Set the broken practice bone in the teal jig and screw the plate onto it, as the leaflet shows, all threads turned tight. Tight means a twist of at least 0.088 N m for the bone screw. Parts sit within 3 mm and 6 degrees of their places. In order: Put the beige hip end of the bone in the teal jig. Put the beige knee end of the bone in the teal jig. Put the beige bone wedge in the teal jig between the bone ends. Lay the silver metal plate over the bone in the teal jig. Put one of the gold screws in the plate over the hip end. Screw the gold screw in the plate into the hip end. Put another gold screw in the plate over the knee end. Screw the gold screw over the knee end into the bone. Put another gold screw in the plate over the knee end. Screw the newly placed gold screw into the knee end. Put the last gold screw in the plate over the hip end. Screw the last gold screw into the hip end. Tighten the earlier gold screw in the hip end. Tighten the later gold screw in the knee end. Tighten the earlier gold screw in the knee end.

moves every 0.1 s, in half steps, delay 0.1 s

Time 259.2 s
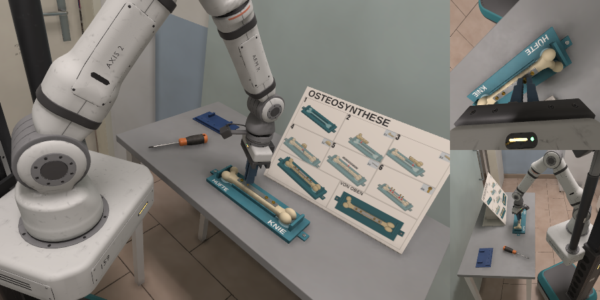C534 R532640416500600500477500597007e483507389

R498504496
R496502496
R494504495
R500502500
hold
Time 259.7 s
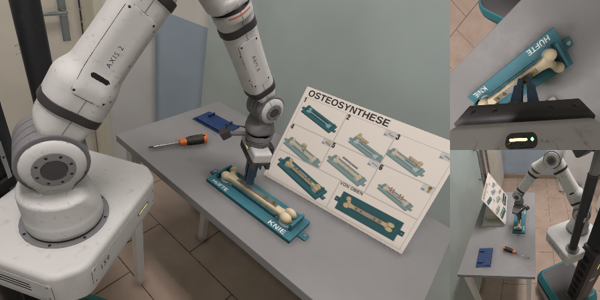C534 R531640416500600500477500597007e483507388

R502502500
R500504500
hold
R500502500
R500504500
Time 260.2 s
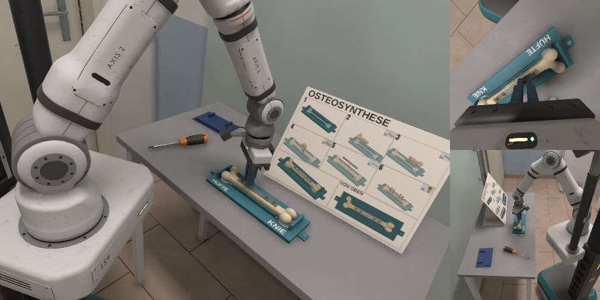C534 R532641416500600500477500597007e483508389

R500504500
R500504500
R500506500
hold
hold
R500504500
hold
R500500500
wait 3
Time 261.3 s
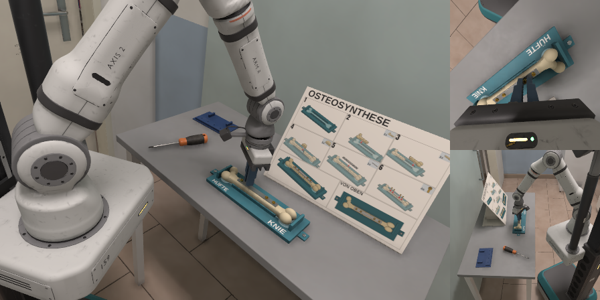C534 R532641416500600500477500597007e483508389

hold
R500500500500508500500
R500500500500550500500
R500500500500594500500
R500500500498616500500
R500500500498620500500
